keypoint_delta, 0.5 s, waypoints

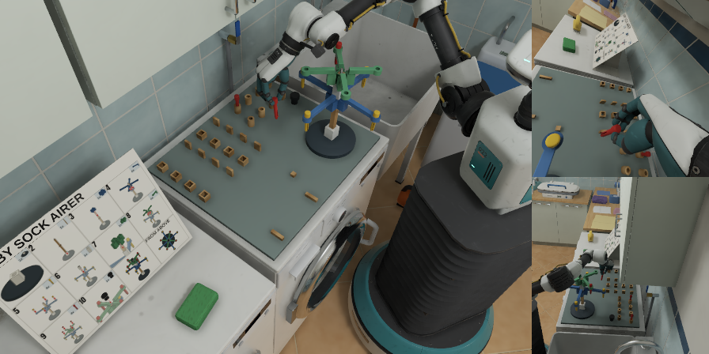R 21 826 925, 5 100 -7, -91 2 -40, 8, tips 15 34 124, 25 58 126, 7 55 125, -10 43 56, -22 42 51. Base. Camera 1901, 0 79 62, 100 0 0

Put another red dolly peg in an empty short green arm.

R564364507473502507485500524t501511497i498493498m500496498r500500500l500500500 B500500500
